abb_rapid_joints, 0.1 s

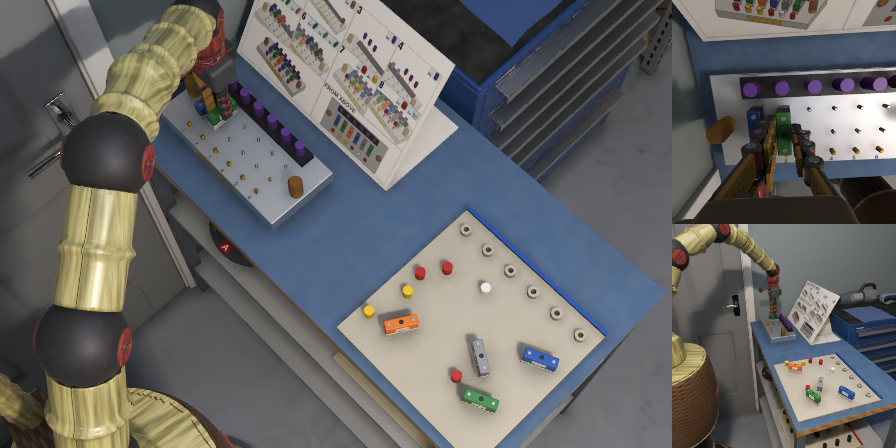R joints -44 33 23 69 0 54 38, 537 483 89, 0 0 -100, 9 -100 0, 17. Torso joints 250. Camera 185 -400 1658, 22 33 -92, 80 -60 -3
MoveAbsJ [-43.6,33.3,22.7,69.5,-0.1,54.1,38.3], vmax, fine, tool0;
g_MoveTo 17.2;
Set_torso [249.6];

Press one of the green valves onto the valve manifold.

MoveAbsJ [-43.5,33.6,23.0,69.5,-0.1,53.5,38.3], vmax, fine, tool0;
g_MoveTo 0.3;
